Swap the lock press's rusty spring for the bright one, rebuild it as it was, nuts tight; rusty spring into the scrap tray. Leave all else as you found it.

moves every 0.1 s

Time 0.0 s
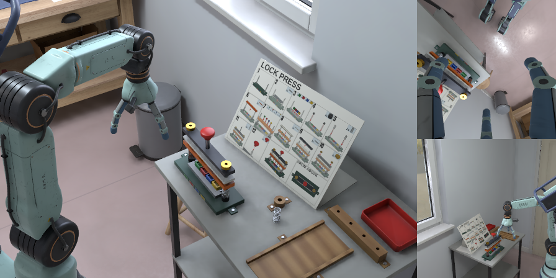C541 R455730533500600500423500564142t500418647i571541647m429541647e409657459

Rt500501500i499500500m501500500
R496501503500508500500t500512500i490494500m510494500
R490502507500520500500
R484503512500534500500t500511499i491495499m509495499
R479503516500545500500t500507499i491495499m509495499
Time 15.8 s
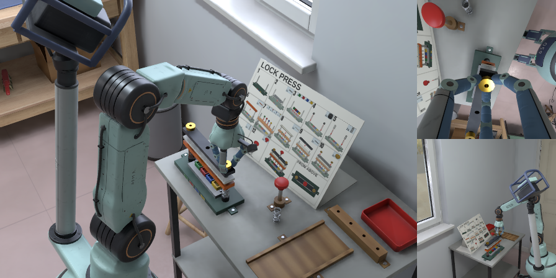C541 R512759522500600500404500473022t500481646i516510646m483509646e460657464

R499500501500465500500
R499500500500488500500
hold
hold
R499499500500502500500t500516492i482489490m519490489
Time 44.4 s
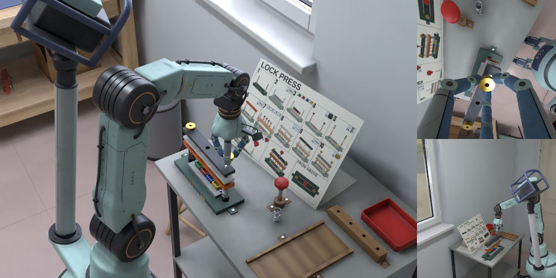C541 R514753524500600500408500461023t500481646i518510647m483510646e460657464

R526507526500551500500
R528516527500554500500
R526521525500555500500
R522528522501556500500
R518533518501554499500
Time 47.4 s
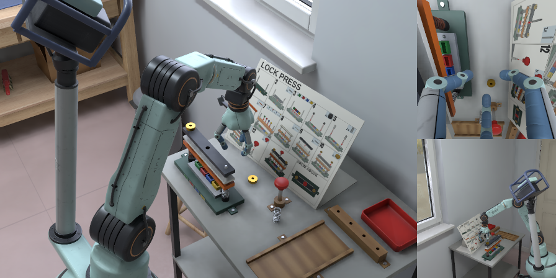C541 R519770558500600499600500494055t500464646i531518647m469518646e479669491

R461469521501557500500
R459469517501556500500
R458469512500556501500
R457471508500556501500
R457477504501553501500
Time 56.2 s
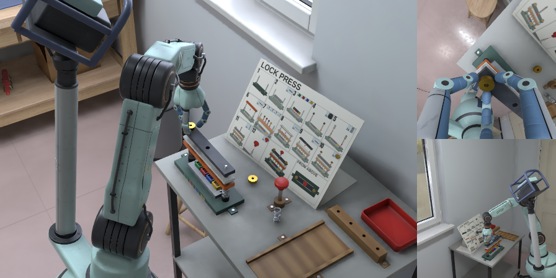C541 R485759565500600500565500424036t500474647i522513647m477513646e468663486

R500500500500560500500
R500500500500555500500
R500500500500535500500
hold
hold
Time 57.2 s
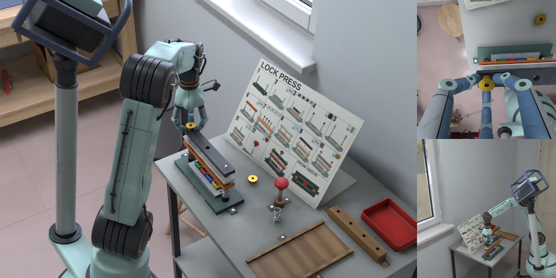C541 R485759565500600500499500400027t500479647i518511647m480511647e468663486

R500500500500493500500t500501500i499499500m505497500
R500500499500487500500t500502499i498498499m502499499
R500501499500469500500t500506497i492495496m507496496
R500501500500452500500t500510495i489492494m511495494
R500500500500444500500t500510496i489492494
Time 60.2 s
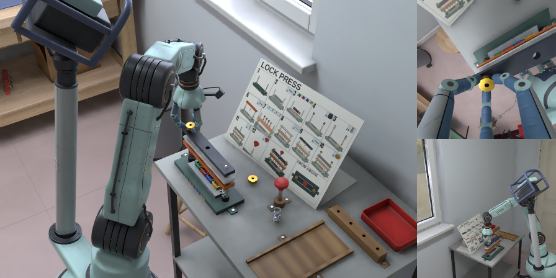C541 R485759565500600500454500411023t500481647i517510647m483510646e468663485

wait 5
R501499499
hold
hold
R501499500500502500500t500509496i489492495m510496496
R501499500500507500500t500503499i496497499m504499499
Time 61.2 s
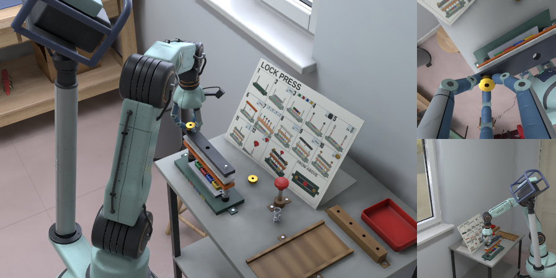C541 R485758565500600500453500412024t500481647i517510647m482511646e468663485

R501499499500527500500t500499500i501500500m499500500
R501499499500549500500t500497500i502501500m497501500
R500500499500558500500t500495499i504503499m496502499
R500500500500560500500t500496500
R500500500500560500500m498501500
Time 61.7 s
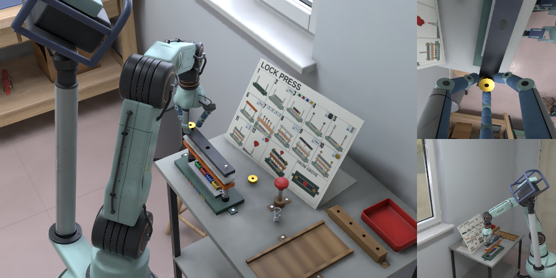C541 R486758565500600500401500485033t500476647i521513646m479513646e468663485

R500500500500560500500
R500500500500560501500t500499500
R500500500500559501500
R500500500500560500500
R500500500500559500500
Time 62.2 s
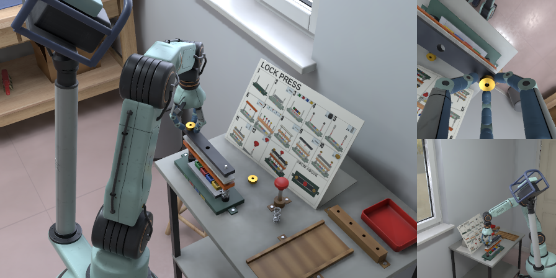C541 R486758565500600500444500583035t500474647i522513646m478513646e468663485

R500500500500560500500
R500500500500560500500
R500500500500559500500
R500500500500560500500
R500500500500560500500
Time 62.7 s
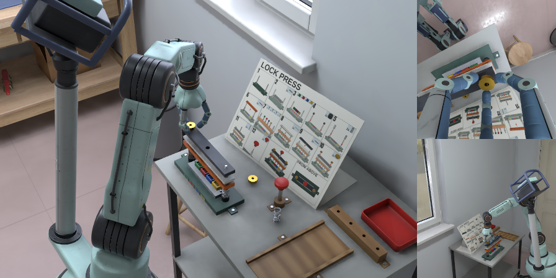C541 R486758565500600500539500592035t500474647i522513646m478513646e468663485

R500500500500560500500
R500500500501559500500
R500500500501560500500
R500500500500560501500
R500500500500559501500
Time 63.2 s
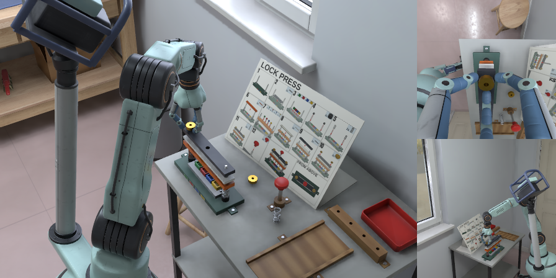C541 R486758565500600500600500493035t500474647i522513646m478513646e468663485

R500500500500559500500
R500500500500560500500
R500500500500560500500
R500500500500560500500
R499500500500559500500
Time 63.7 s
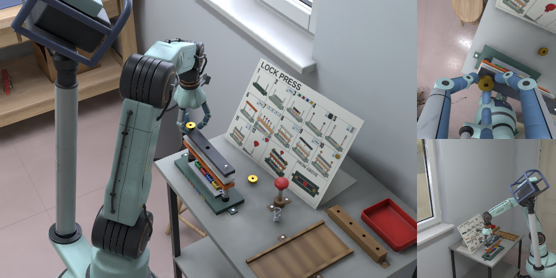C541 R486758565500600500537500407035t500474647i522513646m478513646e468663485

R500500500500555500500
R500500500500535500500
R500500500500513500500
hold
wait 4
R500501500
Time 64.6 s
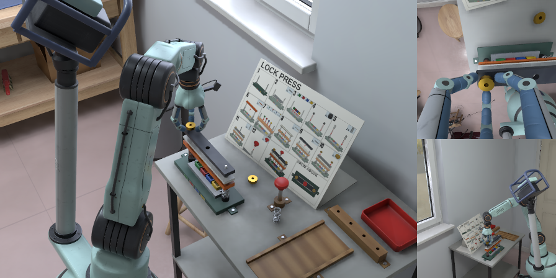C541 R486758565500600500496500400035t500474647i522513646m478513646e468663485

hold
hold
hold
R500500500500499500500t500506499i496497500m504498500
R500500500500498500500
R500500500500497500500t500505500m504498500
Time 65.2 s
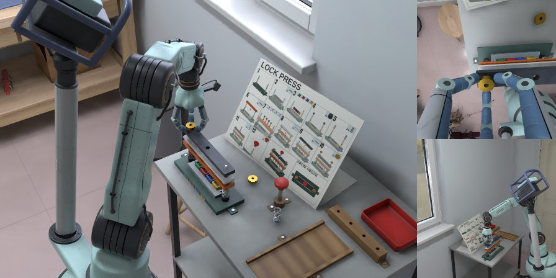C541 R486759565500600500497500400029t500478646i520511646m480512646e468663485

R500500500500496500500t500499500i496498500m504498500
R500500500500493500500t500499500i496498500m500499500
R500500500500487500500i496498500
R500500500500470500500t500505499i496497498m505497498
R500500500500452500500t500509497i492495495m510495495
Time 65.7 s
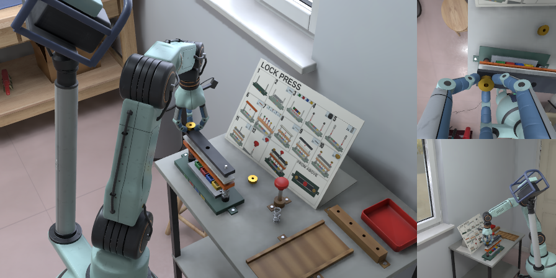C541 R486758565500600500523500403027t500478647i516511647m480510647e468663485

R500500501500443500500m510495496
R500500501500441500500t500508497i492493495m510495496
R500499500500441500500t500508497i491492495m511495495
R500499500500441500500t500509496i490491494m513494494
R500500500500441500500t500510495i489490493m514493493
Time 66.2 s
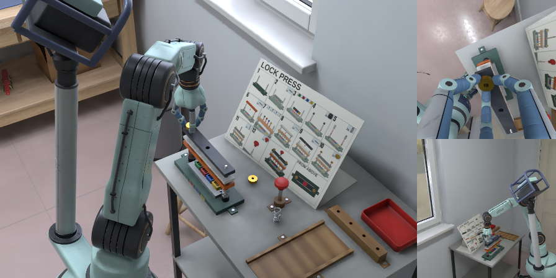C541 R486758565500600500597500475024t500480646i515511646m482510646e468663486

R500499500500442500500
R500499500500442500500
R500499500500441500500t500510496m513493494
R500499500500441500500
R500499500500441500500
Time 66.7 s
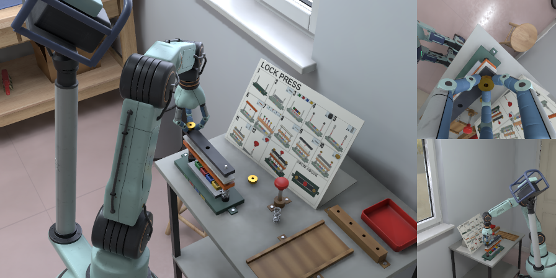C541 R486758565500600500566500575023t500480646i516511646m483509646e468663486

R500499499500441500500
R500499499500441500500
R500499499500442500500
R500499500500441500500
R500499500500441500500
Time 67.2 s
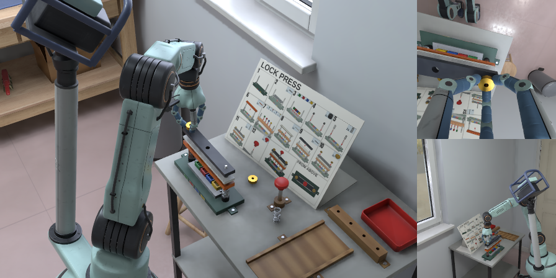C541 R485758565500600500464500593023t500480646i516511646m483510646e468663486

R501499500500440500500
R501499499500442500500
R501499499500442500500
R501499500500441500500
R501499500500441499500
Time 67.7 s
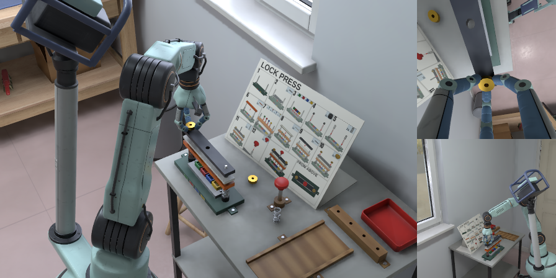C541 R485758565500600500402500521023t500480646i516511646m483510646e468663486

R501499500500441499500
R501499500500441500500
R501499500500442500500
R501499500500445500500
R501499500500466500500
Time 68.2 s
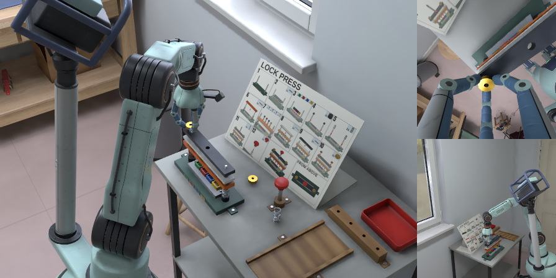C541 R485758565500600500444500417023t500480646i516511646m483510646e468663485

R501500500500488500500
hold
hold
R501499500500502500500t500505498i495495497m507496497
R501499500500507500500t500501500i500500501m501500500
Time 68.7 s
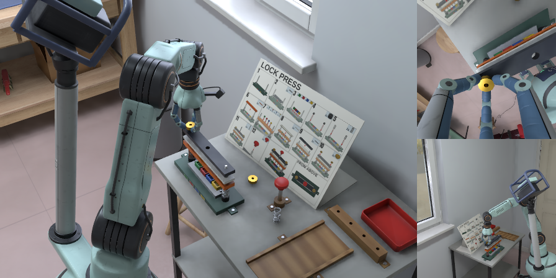C541 R485758565500600500452500412024t500480646i516511646m482510646e468663485

R500500501500528500500t500498500i502501500m498501500
R500500500500549500500t500496500i503502500m497502500
R500500500500559500500t500496499i503502499m497501499
R500500500500559500500t500497500
R500500500500559500500
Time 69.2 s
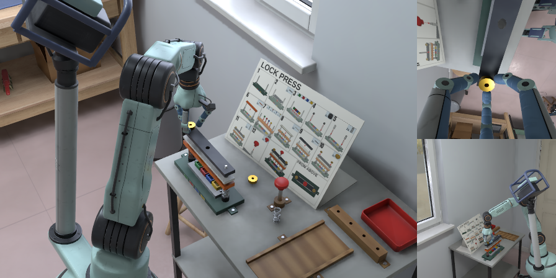C541 R486758565500600500401500486033t500475646i520514646m479512646e468663485

R500500500500560500500i502500500m498501500
R500500500500560500500t500499501i502500501
R500500500500560500500
R500500500500559500500t500499500i502500501
R500500500500560500500
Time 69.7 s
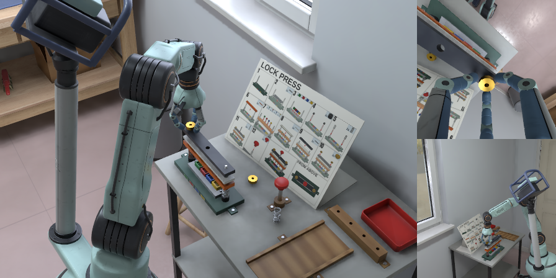C541 R486758565500600500445500583036t500474647i522514647m478513646e468663485

R500500500500560500500
R500500500500559501500
R500500500500559501500
R500500500500560500500
R500500500500560500500
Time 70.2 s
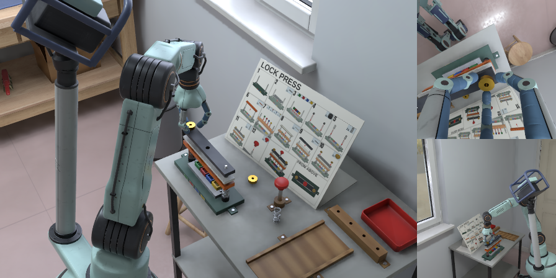C541 R485758565500600500550500586036t500474647i522513647m477513646e468663486

R500500500500560500500
R500500500500560500500
R500500500500560500500
R500500500500559500500
R500500500500560500500
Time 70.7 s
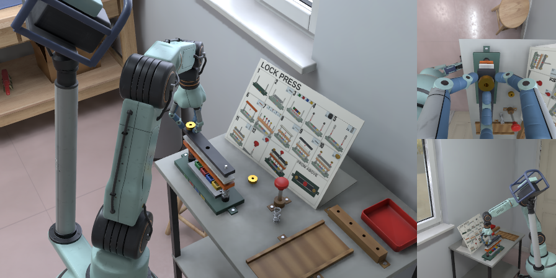C541 R486758565500600500600500492036t500474647i522513647m477513646e468663486

R500500500500559500500
R500500500500559500500
R500500500500560500500
R500500500500560500500
R500500500500559500500
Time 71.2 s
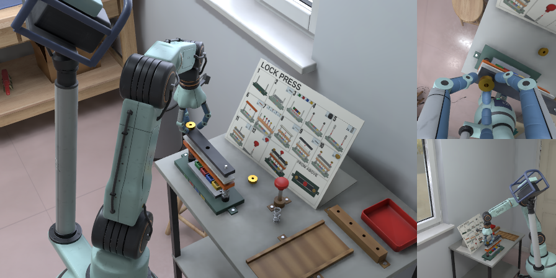C541 R486758565499600500536500407036t500474647i522513647m477513646e468663486

R500500500500556500500
R500500500500534499500
R500500500500513499500
hold
hold
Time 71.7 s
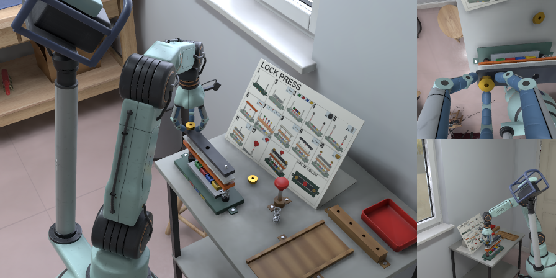C541 R486758565500600500495500400036t500474647i522513647m477513646e468663485

R500500500500498500500t500505500i495497500m503498501
R500500500500497500500
R500500500500497500500t500505500m504498500
R500500500500496500500t500505500i495497500m505497500
R500500500500493500500t500503500i495497500m505497500
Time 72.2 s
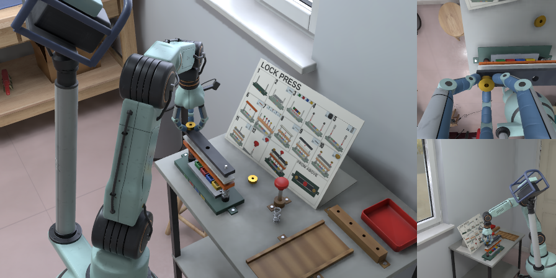C541 R486758565500600500501500400026t500479647i518511647m481511647e468663485

R500500500500487500500t500501499i498499499m501499499
R500500500500470500500t500505497i494496496m506497496
R500500500500452500500t500509496i489492493m512494494
R500500500500443500500t500511495i486490492m515493492
R500500500500441500500i487490493m515494493
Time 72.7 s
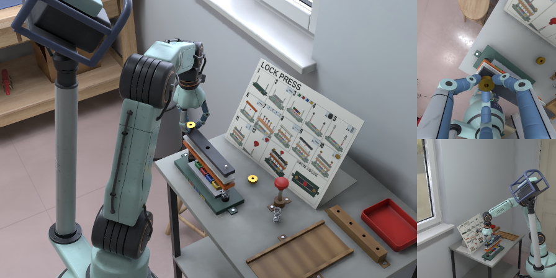C541 R485758565500600500569500428024t500481646i516511646m482509646e468663485

R500499500500440500500t500510496
R501499500500441500500
R501499500500441500500m514495494
R500499500500442500500
R500499500500441500500
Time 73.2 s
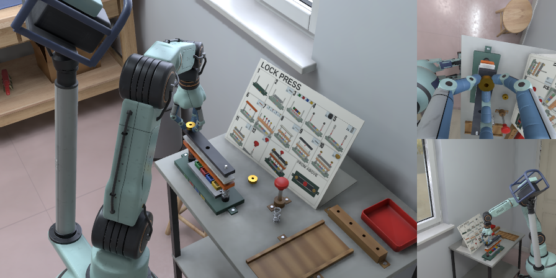C541 R485758565500600500596500529024t500480646i516510646m482510646e468663485

R500499500500440500500
R500499500500441500500
R500499500500442499500
R500500500500441499500
R500500500500441500500
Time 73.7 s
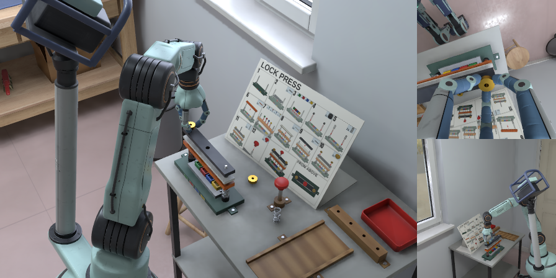C541 R485758565500600500527500596024t500481646i516510647m482510646e468663485

R501499500499442500500i487489493m514495494
R500499500500441500500
R500500500500440500500
R500500500500441499500
R500499500500442499500
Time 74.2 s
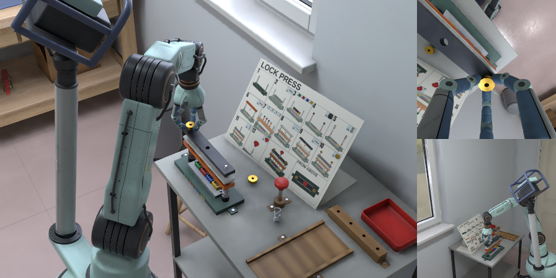C541 R486758565500600500426500568023t500481646i517510647m483510646e468663485

R500499500500442500500
R500500500500441500500
R500500500500441500500
R500499500500441500500
R501500500500441500500
